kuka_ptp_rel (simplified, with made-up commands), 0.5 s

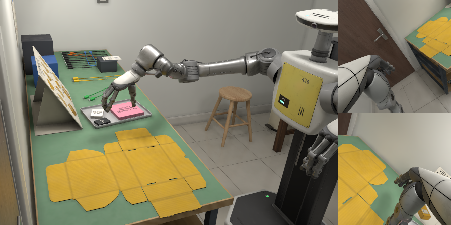R joints 64 41 -39 87 44 -80 36, 812 -206 952, 10 -4 -99, 98 17 9, 104, tips 9 -10 133, 25 112 135, 6 113 135, -11 113 131. L joints 11 86 28 128 87 -94 38, 479 476 1076, 0 0 -100, -100 0 0, 104, tips 9 10 133, 25 -112 135, 6 -113 135, -11 -113 131. Torso joints 589. Base. Camera 1116 913 1510, -37 -81 -44, -92 38 7

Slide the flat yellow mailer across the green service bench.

R: PTP_REL {A1 -0.90, A2 0.12, A3 1.05, A4 -1.00, A5 4.58, A6 -6.03, A7 1.45}
